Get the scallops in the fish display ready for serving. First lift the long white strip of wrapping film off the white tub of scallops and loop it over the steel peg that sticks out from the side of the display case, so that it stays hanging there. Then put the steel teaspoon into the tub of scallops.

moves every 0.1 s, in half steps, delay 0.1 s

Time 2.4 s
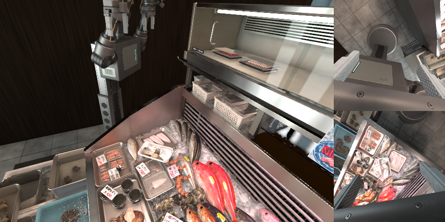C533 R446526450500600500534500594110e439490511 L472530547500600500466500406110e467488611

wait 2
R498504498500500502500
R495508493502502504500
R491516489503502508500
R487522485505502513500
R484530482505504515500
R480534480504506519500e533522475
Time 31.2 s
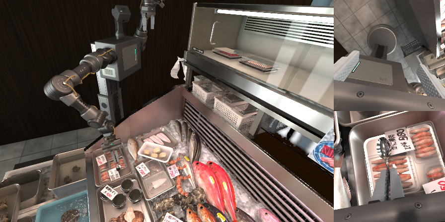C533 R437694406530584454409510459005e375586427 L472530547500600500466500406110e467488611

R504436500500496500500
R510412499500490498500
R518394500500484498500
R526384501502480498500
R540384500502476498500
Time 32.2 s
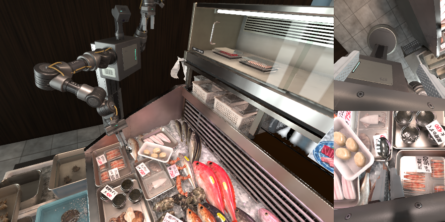C533 R454656406544583466425514435005e366574429 L472530547500600500466500406110e467488611

R627498493500474496500
R623506492500476496500
R605520496500480496500e589532491
R580538500500486498500e575526495
R552552503500492498500
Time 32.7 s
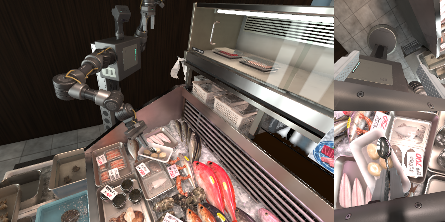C533 R484656404552583478440517422005e388584424 L472530547500600500466500406110e467488611

R528554503
R512542503
R502520502
hold
hold
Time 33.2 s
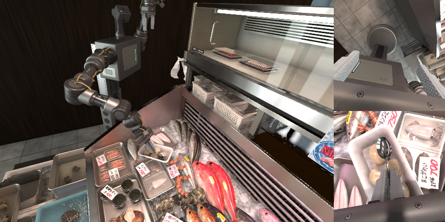C533 R491667404553582480443517420005e396588424 L472530547500600500466500406110e467488611

hold
R500500500
R500504500500498500500
R500506500
R502508502
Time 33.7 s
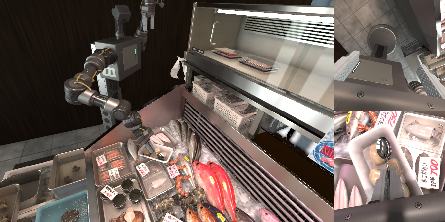C533 R491667404553582480443517419005e396588424 L472530547500600500466500406110e467489611

R502508502
R502508502
R502508502
R502508502
R502508502
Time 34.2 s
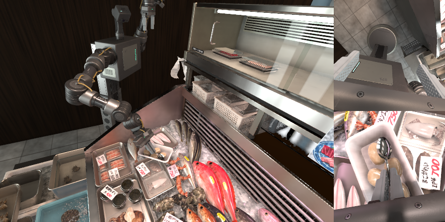C533 R492669405553582480444517419005e396589425 L472530547500600500466500406110e467488611

hold
hold
R500498500
hold
hold
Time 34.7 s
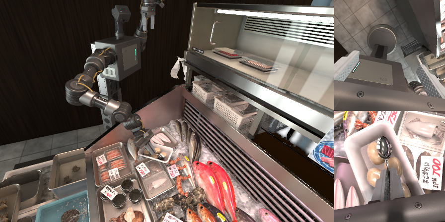C533 R492670405554582480444517419005e397590425 L472530547500600500466500406110e467488611

hold
hold
hold
hold
R500500500500500500513
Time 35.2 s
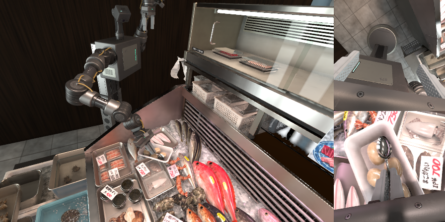C533 R492669405553582480444517419005e397590425 L472530547500600500466500406110e467489611

hold
hold
hold
R500488502
R498466502
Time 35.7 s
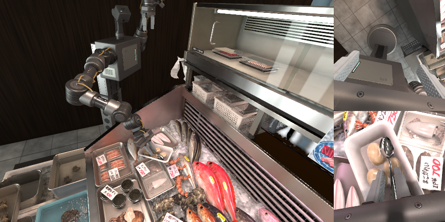C533 R492669405553582480444517419018e397590425 L472530547500600500466500406110e467489611

R495438506496502500500
R491418513492502497500
R482404522484502494500
R471396533477502492500
R464396541471502489500
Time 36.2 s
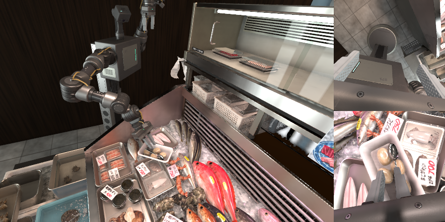C533 R490655407555580476443514419018e392584424 L472530547500600500466500406110e467489611

R464400543471504489500
R468414537475504491500
R477434530481502494500
R486460519486500495500
R493482507
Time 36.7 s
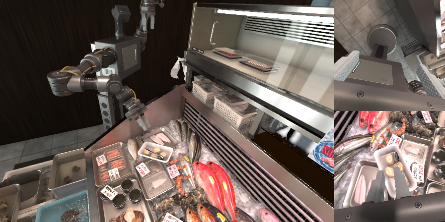C533 R482633416560568458442501419018e382578425 L472530547500600500466500406110e467489611

hold
hold
hold
hold
hold
